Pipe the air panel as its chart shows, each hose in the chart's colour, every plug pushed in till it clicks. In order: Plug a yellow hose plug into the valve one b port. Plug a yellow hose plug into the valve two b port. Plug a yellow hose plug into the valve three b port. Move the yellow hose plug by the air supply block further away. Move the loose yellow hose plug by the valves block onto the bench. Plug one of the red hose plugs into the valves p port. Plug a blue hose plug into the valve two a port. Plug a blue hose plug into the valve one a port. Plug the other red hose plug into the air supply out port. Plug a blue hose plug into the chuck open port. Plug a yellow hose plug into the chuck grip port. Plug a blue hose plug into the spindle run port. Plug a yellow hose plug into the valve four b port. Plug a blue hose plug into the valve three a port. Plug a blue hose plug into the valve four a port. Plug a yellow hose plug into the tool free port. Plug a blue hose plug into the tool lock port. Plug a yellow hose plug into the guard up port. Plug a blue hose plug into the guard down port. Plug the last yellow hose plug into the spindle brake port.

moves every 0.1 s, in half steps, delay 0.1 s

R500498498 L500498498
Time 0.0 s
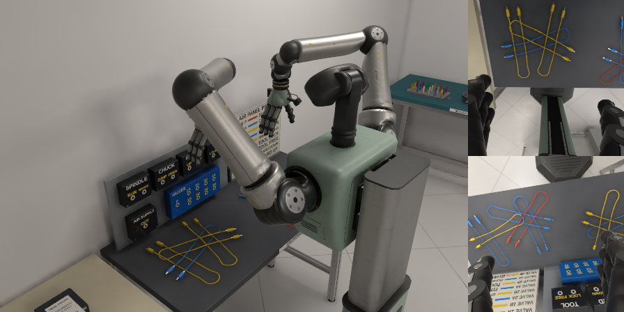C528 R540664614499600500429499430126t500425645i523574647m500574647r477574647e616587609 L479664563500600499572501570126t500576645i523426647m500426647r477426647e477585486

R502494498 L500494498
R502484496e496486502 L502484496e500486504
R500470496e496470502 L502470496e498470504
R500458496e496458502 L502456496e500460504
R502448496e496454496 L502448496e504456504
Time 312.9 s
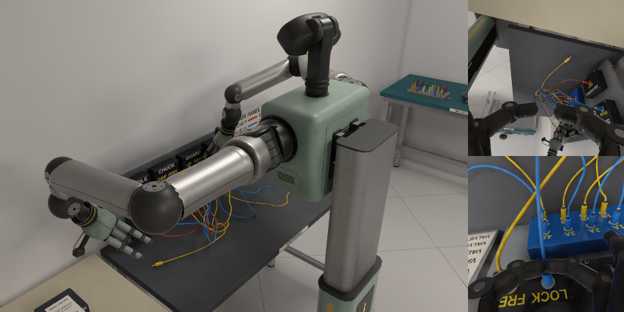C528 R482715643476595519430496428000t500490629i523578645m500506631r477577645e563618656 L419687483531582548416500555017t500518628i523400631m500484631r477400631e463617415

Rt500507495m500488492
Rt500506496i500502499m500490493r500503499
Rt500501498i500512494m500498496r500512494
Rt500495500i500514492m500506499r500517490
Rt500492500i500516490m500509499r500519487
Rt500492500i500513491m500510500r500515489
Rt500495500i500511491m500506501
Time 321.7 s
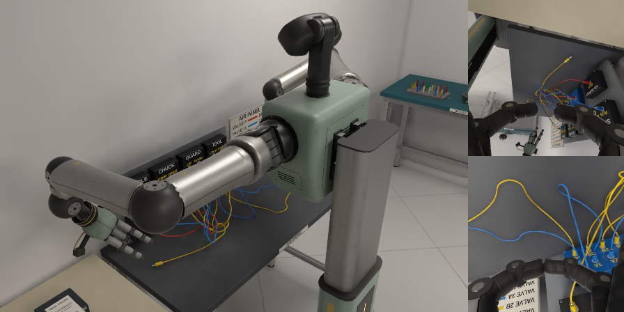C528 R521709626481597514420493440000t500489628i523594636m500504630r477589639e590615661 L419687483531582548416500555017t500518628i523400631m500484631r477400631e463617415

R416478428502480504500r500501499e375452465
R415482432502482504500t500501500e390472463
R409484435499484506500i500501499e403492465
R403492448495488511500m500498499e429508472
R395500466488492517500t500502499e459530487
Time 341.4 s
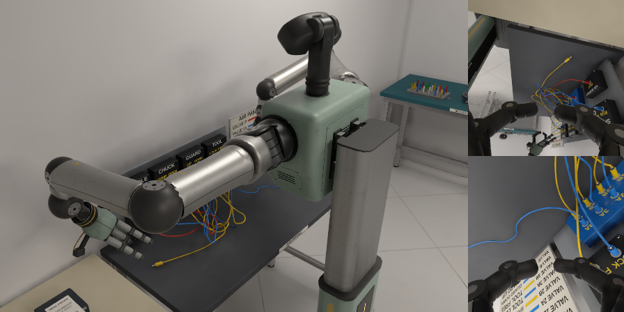C528 R516708639476593528403477495017t500482629i523602629m500516631r477603629e587613660 L419687483531582548417500555017t500518628i523400631m500484631r477400631e463616415

R607538567503548490500
R605544563503548492500
R604550558501546492500
R604554558501546492500
R602556558501544492500
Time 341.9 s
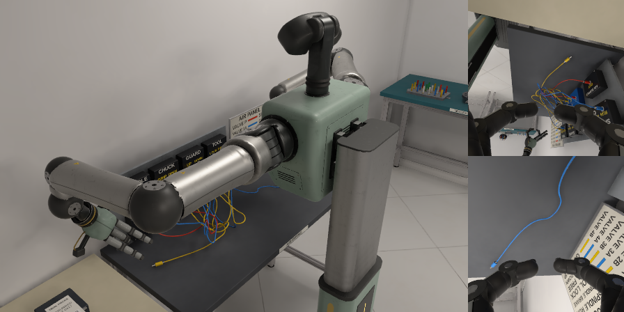C528 R545719657498593536410483539017t500482629i523602629m500516631r477603629e605618660 L419687483531582548416500555017t500518628i523400631m500484631r477400631e463616415

R602556556501544492500
R602556556501544494500
R602556556499544494500
R600556556499544494500
R602556556499546494500
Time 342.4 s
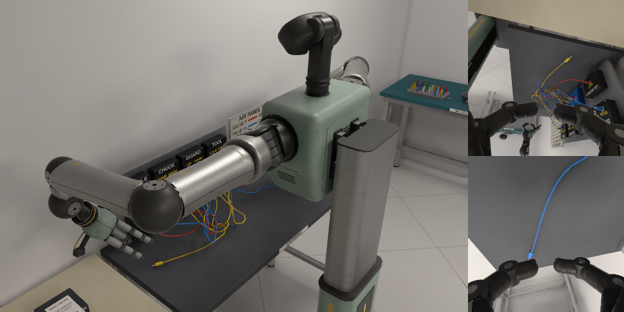C528 R573734673519593532433489573017t500482629i523602629m500516631r477603629e620626657 L419687483531582548416500555017t500518628i523400631m500484631r477400631e463616415

R596560556496542496500
R592566553496540496500
R578572543498534496500
R551574528500522498500e477540503
R527562513500510500500e484540500
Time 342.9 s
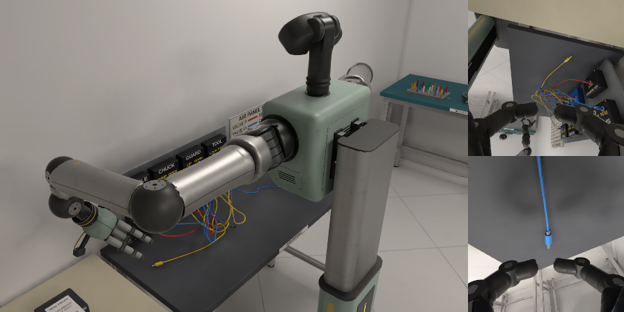C528 R599752687534592519465494594017t500482629i523602629m500516631r477603629e622632655 L419687483531582548416500555017t500518628i523400631m500484631r477400631e463616415

R512546501500504500500
R502524498
hold
R502500498
hold
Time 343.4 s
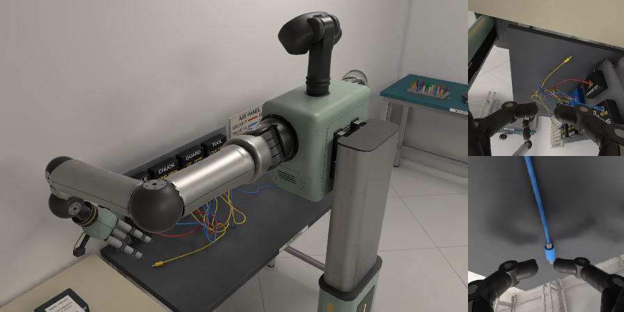C528 R602763688536592517470494595017t500482629i523602629m500516631r477603629e618638656 L419687483531582548416500555017t500518628i523400631m500484631r477400631e463616415

hold
R496508502500498500500
R487524507500494500500
R487534507500492500500
R494532503
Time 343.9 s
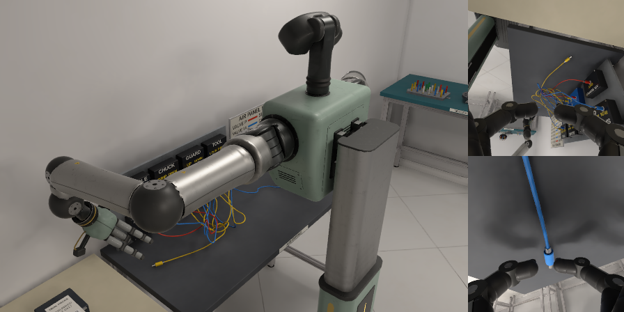C528 R601765689535592517468494595017t500482629i523602629m500516631r477603629e616640656 L419687483531582548416500555017t500518628i523400631m500484631r477400631e463616415

R498520500
hold
Rt500500501
hold
hold
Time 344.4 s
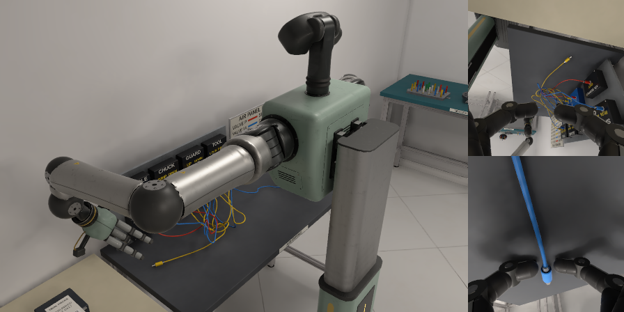C528 R600770690535592518466494594016t500483628i523602629m500516631r477603629e613643656 L419687483531582548417500555017t500518628i523400631m500484631r477400631e463616415

Rt500503501m500496500
Rt500504501m500495500
Rt500504501m500495500
Rt500503501m500495500
Rt500503501m500495500
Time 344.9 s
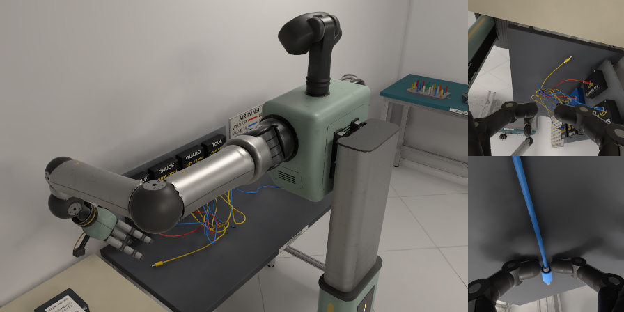C528 R600770690535592518466494594009t500486628i523602629m500512631r477603629e613643656 L419687483531582548417500555017t500518628i523400631m500484631r477400631e463616415

Rt500503501m500495500
R502504500t500501501m500499500
Rt500502498i500498502m500494496r500499501
R502498500t500502498i500496504r500497502
R502488500i500495504m500494497r500496503
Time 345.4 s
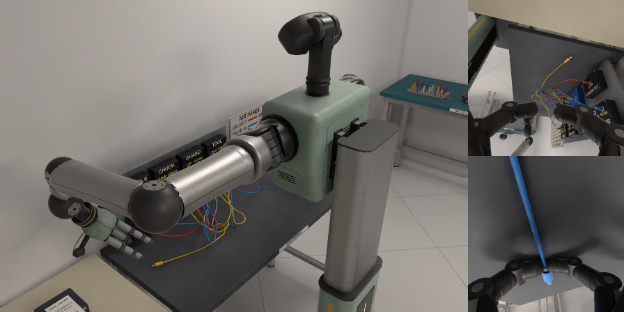C528 R600770690535592518466494594003t500488629i523602629m500508631r477602629e613643656 L419687483531582548416500555017t500518628i523400631m500484631r477400631e463616415

R498472496500496502500t500503499i500495505m500494497r500496503
R495456491502492502500t500504498i500495504m500493496r500494505
R489448487502484504500i500494505r500494505
R486454482500478504500i500494505r500493505
R490470485500482504500i500493505r500493504
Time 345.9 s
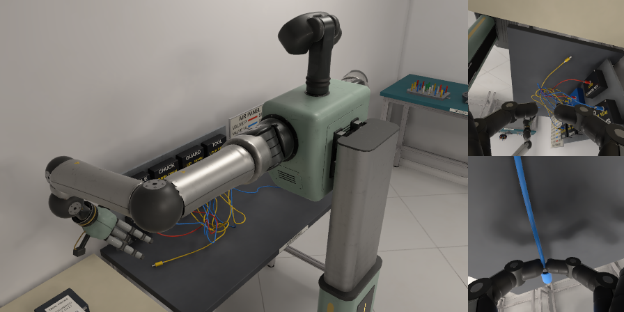C528 R598762688532593521460493591002t500488629i523595635m500507630r477595636e620638655 L419687483531582548416500555017t500518628i523400631m500484631r477400631e463616415

R495488493i500496503r500493504
Rr500493504
R500500500i500499501r500493504
Rr500493504
R493492493498492500500r500494503
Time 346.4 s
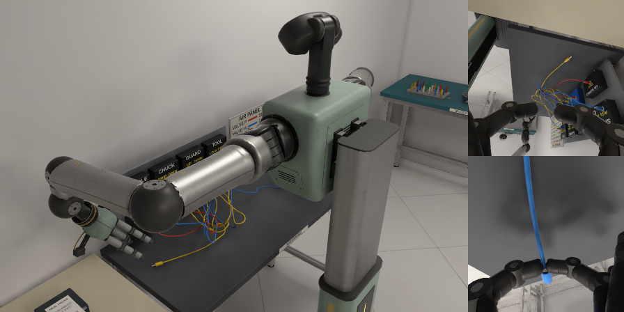C528 R596758686528593523453493588002t500488629i523589640m500507630r477584642e624636654 L419687483531582548416500555017t500518628i523400631m500484631r477400631e463616415

R482484484498480502500
R461470471498466504500
R444458461498450504500
R433452454498440504500m500492496r500499500e519478496
R431450452496440504500t500506497m500491495
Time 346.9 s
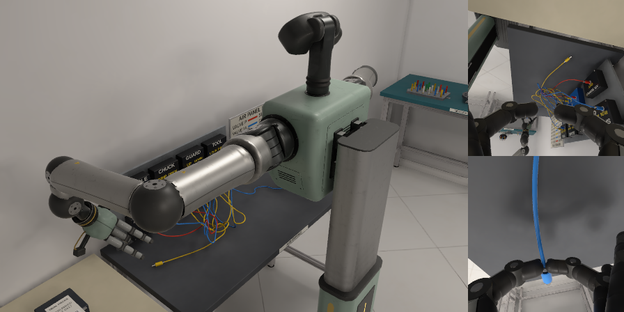C528 R588752681520594527432493573002t500488629i523589640m500507630r477579645e628633653 L419687483531582548416500555017t500518628i523400631m500484631r477400631e463616415

R428446447494438503500m500489494
R424444443494438501500t500508496m500488493
R424442441496440502500t500509495m500486491
R422438441496442502500t500510494m500485490
R427440439494446501500
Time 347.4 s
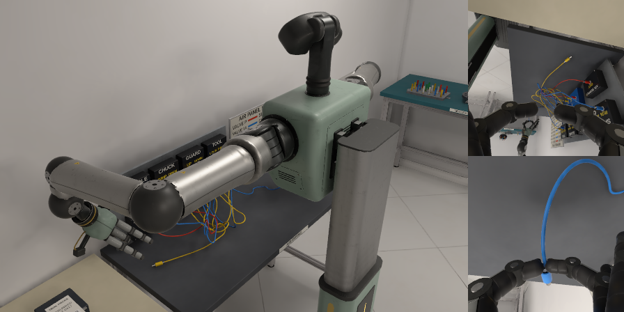C528 R567737666501596529403493524001t500488629i523589640m500507631r477578645e629629653 L419687483531582548416500555017t500518628i523400631m500484631r477400631e463616415

R425438437494450501500m500484490e458478517
R425438437494452499500e443476522
R425438437494452499500e439476523
R425442435494454499500
R423444435496454500500
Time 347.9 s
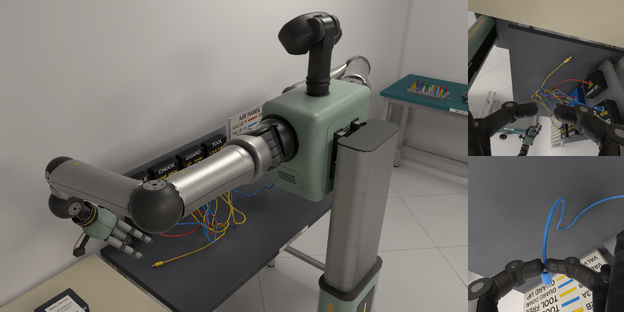C528 R545721649488597522403493477001t500488629i523589640m500507631r477578645e618624657 L419687483531582548416500555017t500518628i523400631m500484631r477400631e463617415

R421452434498458498500
R417458432498464498500t500508496m500488493e386458511
R415464432500468500500t500505497m500492495r500499501e381454502
R413470432502470502500e382448492
R409476431502472504500e378454480
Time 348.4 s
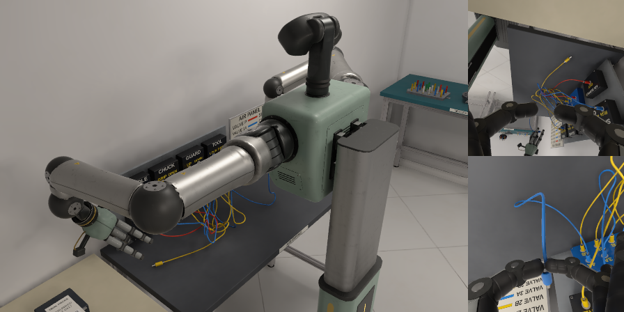C528 R522708631483597515418494443000t500488629i523589640m500507631r477578645e591615661 L419687483531582548416500555017t500518628i523400631m500484631r477400631e463617415

R411482435504476504500t500506497m500491494e384466472
R406488445504482502500t500505497m500492495r500501500
R400496458504486502500
R396510480504490502500
R397528504506496503500t500506497m500491494r500500499
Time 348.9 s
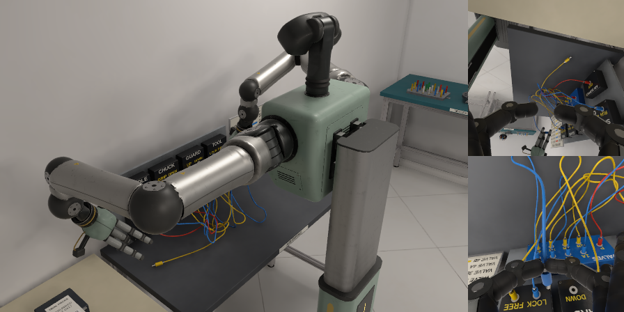C528 R495704615478596514432495427001t500488629i523589640m500507631r477578646e559607653 L419687483531582548416500555017t500518628i523400631m500484631r477400631e463616415

R411538524t500507496m500489493r500501499e439522471
R436540535t500508495m500488492r500500499
R458534533502500502500t500509495m500487491e483532494
R477526525t500509495m500486491e492532499
R490512515t500510494m500485489e496518500
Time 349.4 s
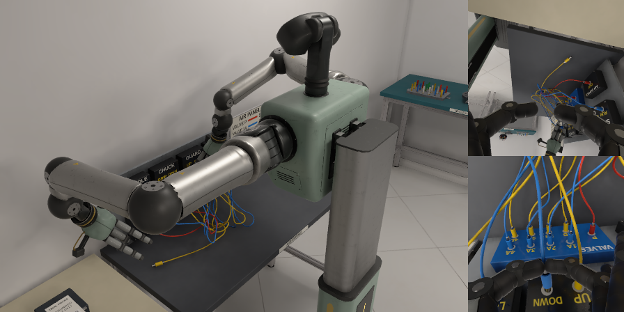C528 R473714620477596517433497426000t500489629i523589640m500506631r477578645e545614647 L419687483531582548417500555017t500518628i523400631m500484631r477400631e464616415

Rt500508495m500486491r500500501e498508500
Rt500505497m500491494r500499501
Rt500503498m500494497r500501500
R504500502i500502498r500504498
Ri500503498r500506497
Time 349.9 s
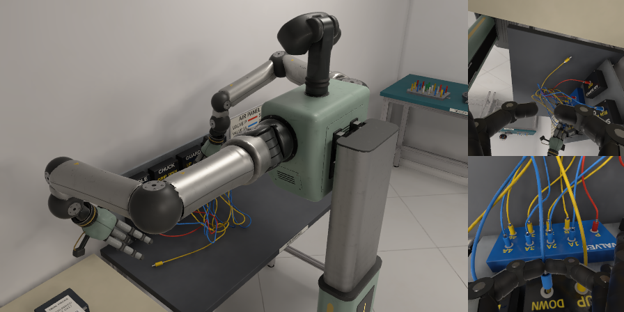C528 R472715622477596517433497426000t500489629i523589640m500506631r477578645e545616647 L419687483531582548416500555017t500518628i523400631m500484631r477400631e464616415

Rt500504498i500502498m500493496
R502500502498504498500t500505497i500499501r500502499
R499502506493506495500i500497502m500492495r500498501
R497502508493504495500i500496502r500497502
R497500508i500499501r500496502
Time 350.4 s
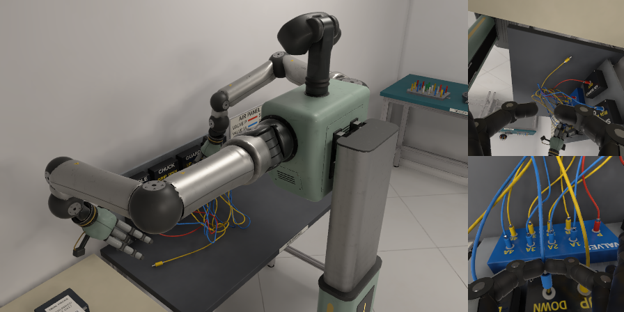C528 R471716622479597515431497427000t500489629i523590640m500506631r477583643e545617647 L419687483531582548417500555017t500518628i523400631m500484631r477400631e464616415

R498498504i500498501
R498498504i500497502r500498501
R498498504i500498501
R498498504i500498501r500499500
R497498506
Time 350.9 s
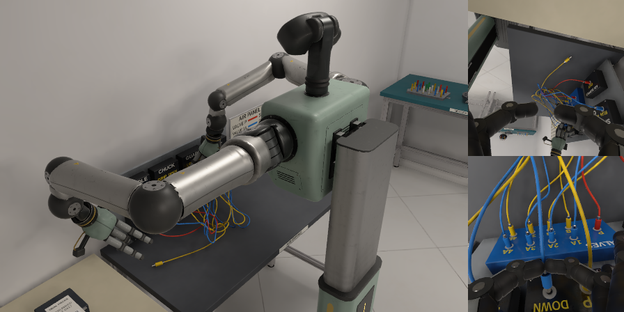C528 R470716624480597514431496428000t500489629i523585642m500506631r477579645e544617646 L419687483531582548417500555017t500518628i523400631m500484631r477400631e464616415

R497498506
R499498506i500498501
Rt500506497m500491495
Rt500507496m500490493
R500498502i500498501m500488492
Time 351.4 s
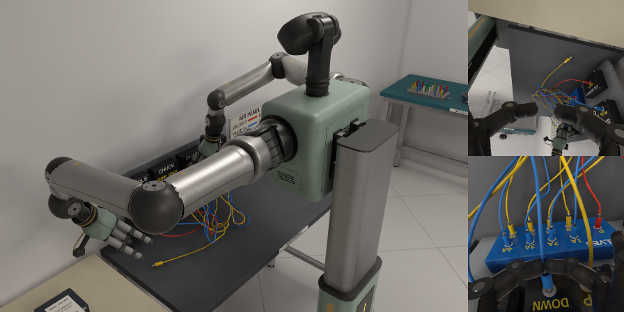C528 R469716625480597514431496428000t500489629i523583643m500506631r477578645e544617646 L419687483531582548416500555017t500518628i523400631m500484631r477400631e463616415

Rt500509495m500486491
R498496504t500510494m500485490
R495494509m500484489
R490492515i500499500
R484492520
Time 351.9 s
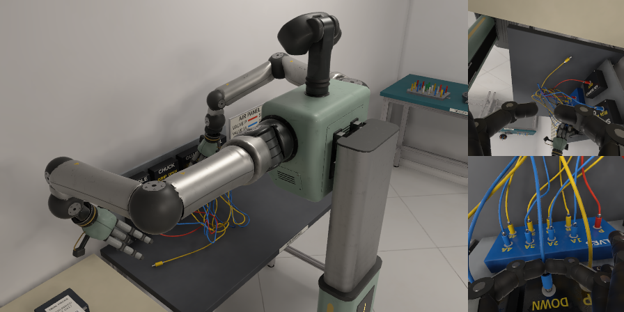C528 R469716625480597514431496428000t500490629i523582644m500506631r477578645e544617646 L419687483531582548417500555017t500518628i523400631m500484631r477400631e463616415

R481492522i500499500
R477492525i500497501
R481494522
R481490522502502502500
R486492518
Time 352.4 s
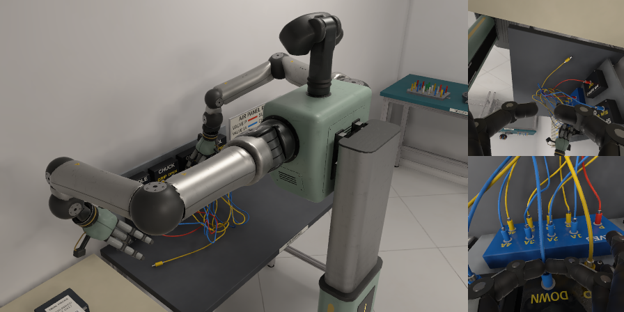C528 R467715627481597513431497427000t500490629i523578645m500506631r477578645e543617645 L420687482531582548417499555017t500518628i523400631m500484631r477400631e463616415

R492494513
R499498506
R504500498
R506500499
R504500498
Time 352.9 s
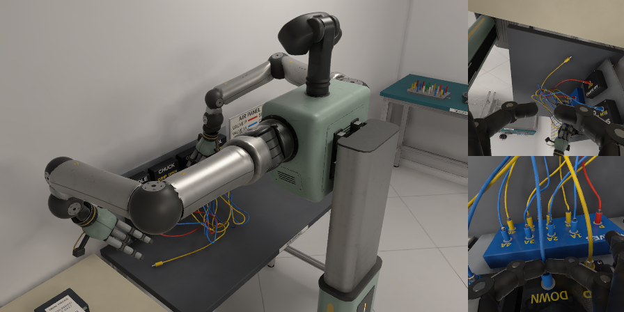C528 R467715627480597514431497428000t500490629i523578645m500506631r477578645e543617646 L419687483531582548416500555017t500518628i523400631m500484631r477400631e463616415

hold
R504498500
Rt500508495m500487491r500499500
Rt500505497i500499501m500491495r500499501
Ri500499500m500492495
R506498501
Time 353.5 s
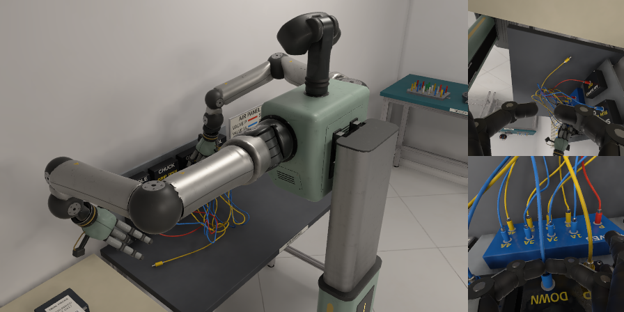C528 R467716626480597514431497428000t500490629i523578645m500506631r477577645e543617646 L419687483531582548416500555017t500518628i523400631m500484631r477400631e464616415

hold
Ri500501500
Rt500506497m500490494r500501499
Rt500507496m500488493
Ri500501500m500489493r500502499
Rt500502497i500509496m500495495r500509496
Rt500496499i500519489m500505498r500514492
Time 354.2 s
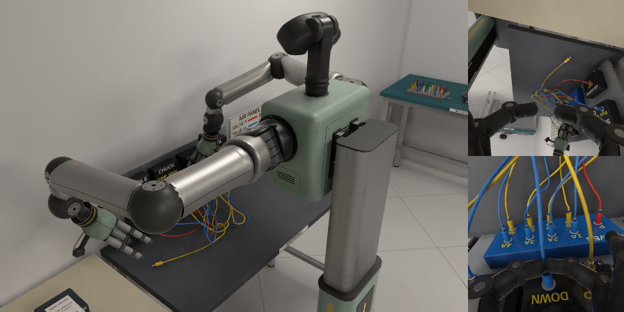C528 R467715627480597514431497428000t500490629i523579645m500506631r477579645e543617646 L419687483531582548416500555017t500518628i523400631m500484631r477400631e464616415

Rt500493500i500517489m500510499r500518488
R504498498t500492501i500512491m500510500r500515489
Rt500495501
Rm500502500r500505496
Rt500499500r500503498
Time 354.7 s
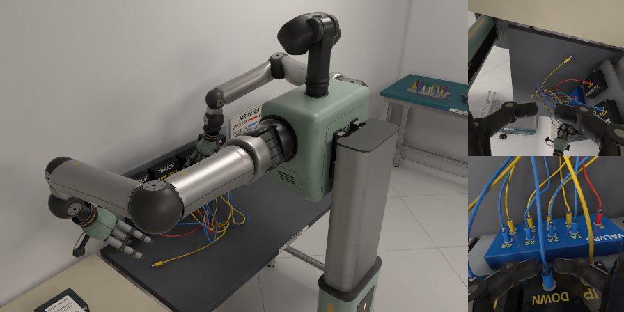C528 R468715626480597514431497428016t500483629i523595636m500516630r477599631e543617646 L419687483531582548416500555017t500518628i523400631m500484631r477400631e464616415

R506494499
R513480491r500502499
R519464476500498500500e502472498
R519452444502494502500
R512448415502490502500
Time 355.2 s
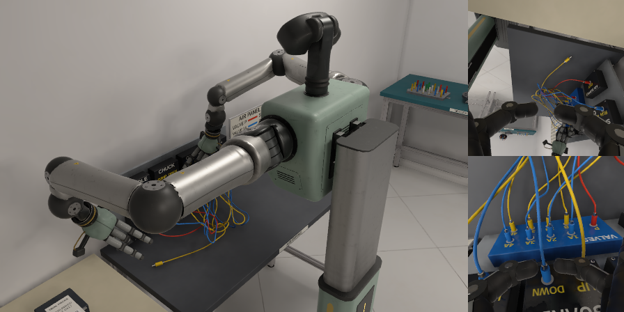C528 R470710623480597514432496427016t500482629i523595635m500516630r477603629e544614646 L419687483531582548417500555017t500518628i523400631m500484631r477400631e464616415

R492462396502484502500
R477478391502482502500
R465490385502480502500
R465494389502480504500e435496436
R465494389500480504500e439496433
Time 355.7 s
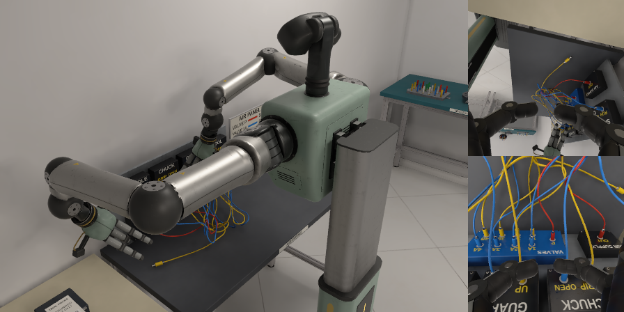C528 R464703594475596513444496417016t500482629i523595635m500516630r477603629e532610636 L419687483531582548416500555017t500518628i523400631m500484631r477400631e463616415

R468494394500480504500e444502431
R473496406500482504500e453502436
R477494425500486504500
R484496450500490504500
R492498469500494502500
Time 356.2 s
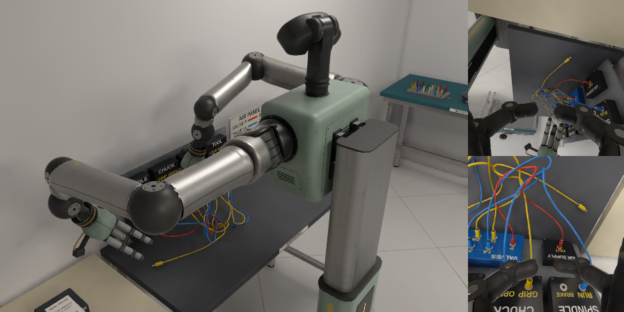C528 R455702569471595509458495409016t500482629i523595635m500516630r477603629e519609619 L419687482531582548417500555017t500518628i523400631m500484631r477400631e464616415

hold
R502498498
hold
hold
hold
hold
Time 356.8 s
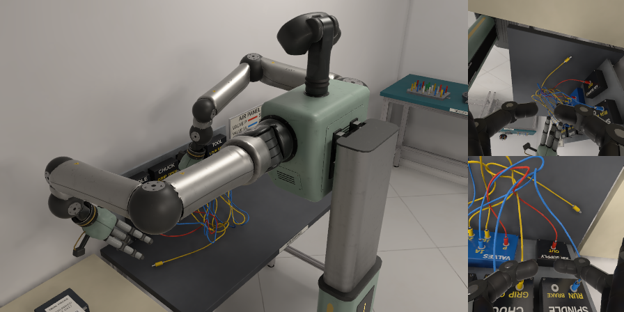C528 R454702566470595508459495409016t500482629i523595635m500516630r477603629e517610616 L419687483531582548417500555017t500518628i523400631m500484631r477400631e464616415

R502498500
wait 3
B500500507
B500501521
B501501539
B501501553
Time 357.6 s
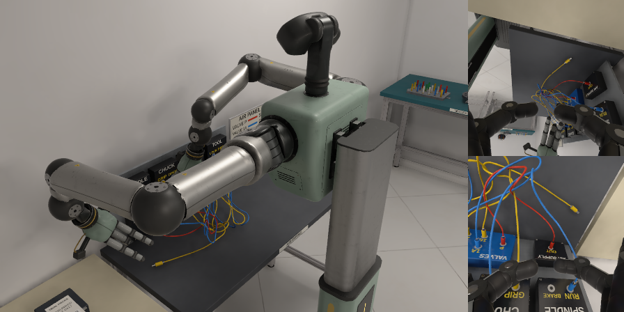C528 R453702563470595507462495408016t500482629i523595635m500516630r477603629e515610615 L420687479530582549415500553017t500518628i523400631m500484631r477400631e466616412

B501501561
B501502560
B501502555
B501501542
B501500524
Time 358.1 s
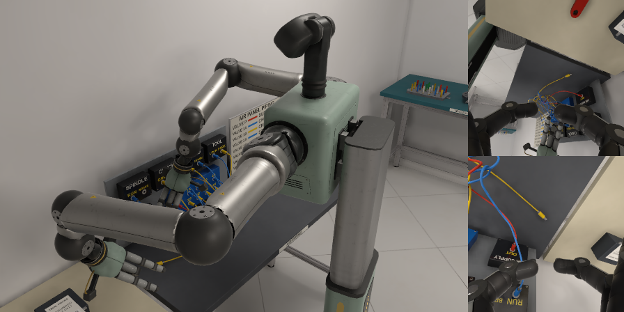C528 R445702537469595501482495402016t500482629i523595635m500516630r477603629e494610601 L431687448519582554406500534017t500518628i523400631m500484631r477400631e490616393

hold
hold
hold
hold
hold
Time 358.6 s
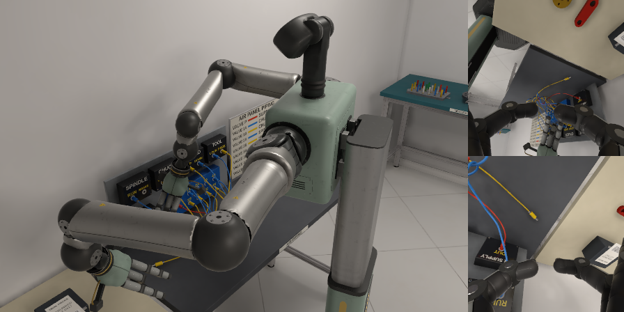C528 R444702533469595499486495401016t500482629i523595635m500516630r477603629e491610599 L433687444517582555405500530017t500518628i523400631m500484631r477400631e495616390

hold
hold
hold
R502514502500498500500
R502534502500496502500
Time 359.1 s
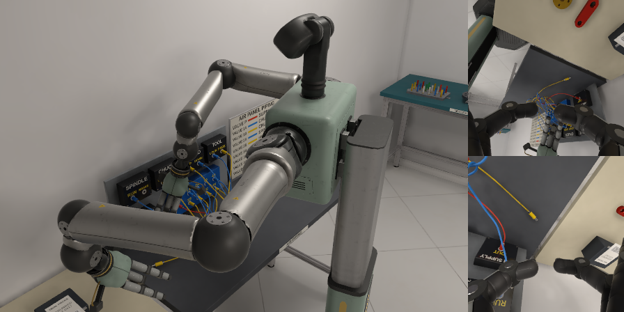C528 R444702533469595499486495401016t500482629i523595635m500516630r477603629e491610598 L433687443517582555405500530017t500518628i523400631m500484631r477400631e495616390

R500558502500492504500
R498578502500488504500
R496590502500488504500
R496592504500488504500e497554494 Le496502500
R498596504500486504500e499554490
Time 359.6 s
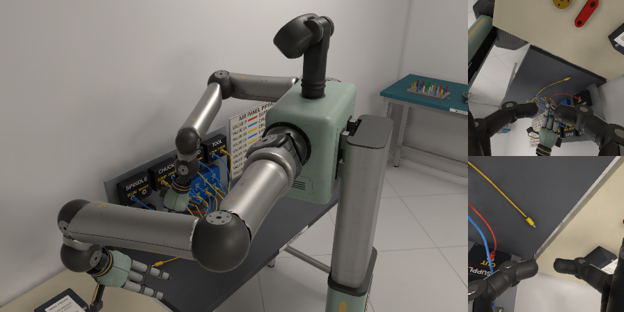C528 R443720533467594497494495400016t500482629i523595635m500516630r477603629e490621599 L433687443517582555405500530017t500518628i523400631m500484631r477400631e495616390

R498596504499486506500e501556494
R495594505499486506500
R493592511497484506500
R489590527498482504500
R483578544498482504500e519560528
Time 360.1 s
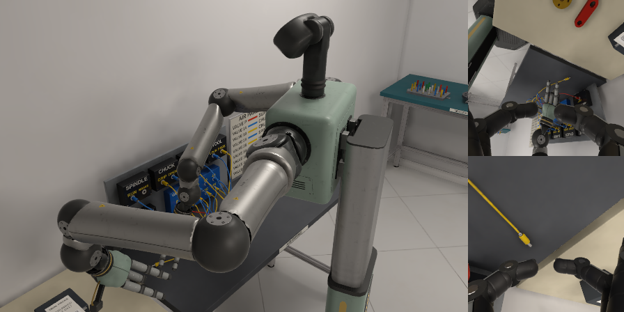C528 R441746534464593492508495400016t500482629i523595635m500516630r477603629e490636598 L433687443517582555405500530017t500518628i523400631m500484631r477400631e495616390

R479562556498482504500
R481544556498482504500
R485526545498486504500 L504498500
R493514527498492502500e510518517
R496506514
